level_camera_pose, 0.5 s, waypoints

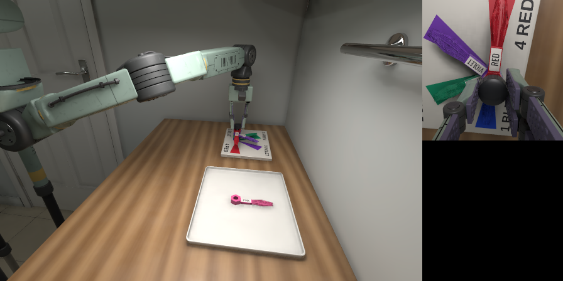R 108 299 753, 0 100 0, -100 0 5, 28. Base. Camera 388, 1 45 89, 100 -1 0
R527575438500600500400500505028 B500500500

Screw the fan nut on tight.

R527575438500600500403500477043
